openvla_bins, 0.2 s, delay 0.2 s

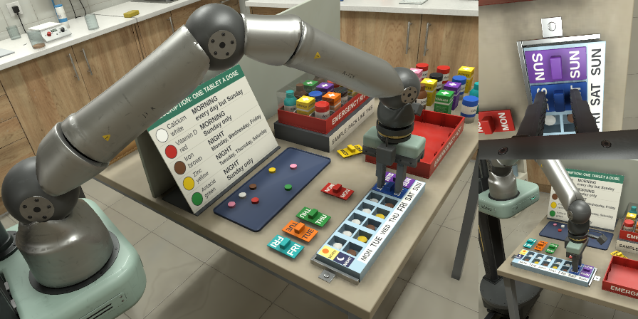R 326 53 878, 13 84 53, 76 26 -60, 28. Camera 1412, -13 -84 -53

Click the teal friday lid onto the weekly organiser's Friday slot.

116 121 117 128 128 128 65
